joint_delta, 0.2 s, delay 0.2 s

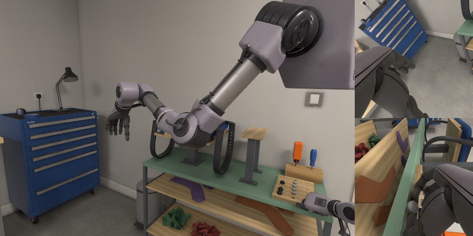R joints -41 1 53 -155 -55 118, 70 -264 710, 37 -69 -62, 92 34 17, 19, tips 15 23 108, 23 70 109, 5 43 74, -11 40 66, -27 38 59. L joints 24 24 90 24 -77 0, 592 424 1038, 0 0 -100, -100 0 0, 96, tips 15 12 123, 26 -105 124, 5 -106 125, -16 -106 122, -40 -102 103. Torso joints 585. Base. Camera -222 715 1263, 80 -58 -17, -58 -81 2

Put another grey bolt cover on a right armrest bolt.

R501500499501501500494t501505500i500496500m500500500r500500500l500500500 Lt500500500 B500500500
